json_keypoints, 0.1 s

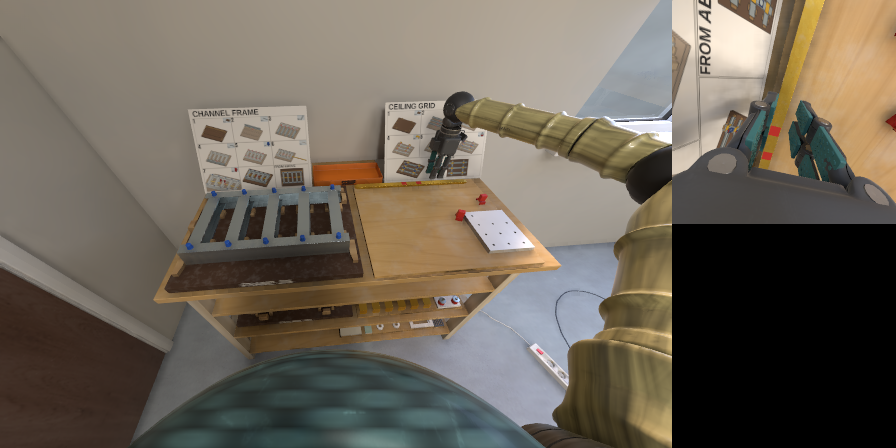R 881 -384 73, -1 0 -100, -100 -8 1, 26. Base. Head 0 46. Camera 131 -1 553, 70 0 -72, 0 -100 0
{"arm": {"points": [882.4, -384.1, 193.4, 904.6, -381.9, 73.2, 858.2, -385.4, 73.6]}, "base": [0.0, 0.0, 0.000], "head": [0.000, 0.800]}

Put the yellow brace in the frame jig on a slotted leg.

{"arm": {"points": [883.8, -383.8, 185.8, 910.8, -380.9, 65.5, 854.6, -385.6, 66.0]}}
